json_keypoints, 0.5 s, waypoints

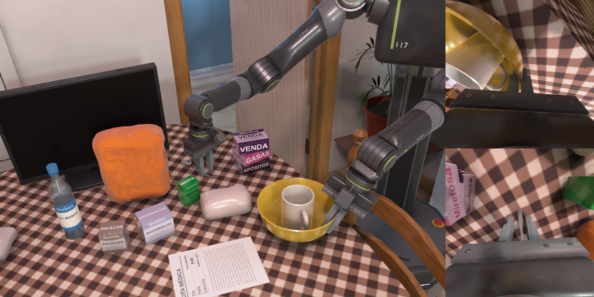R 562 -541 26, 0 0 -100, 94 -33 -1, 24. L 702 -139 52, 33 -37 -87, 25 92 -30, 4. Camera 1444 -18 761, -74 -39 -55, -42 90 -6
{"right": {"points": [562.9, -541.4, 145.8, 541.6, -533.6, 25.9, 583.0, -548.2, 25.7]}, "left": {"points": [663.3, -94.2, 156.4, 705.5, -127.6, 48.5, 699.4, -149.7, 55.6]}}

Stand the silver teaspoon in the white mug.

{"right": {"points": [564.0, -540.1, 126.7, 543.7, -532.9, 6.7, 585.1, -547.5, 6.8]}, "left": {"points": [662.8, -94.4, 157.0, 704.3, -129.1, 49.4, 699.3, -147.8, 55.4]}}
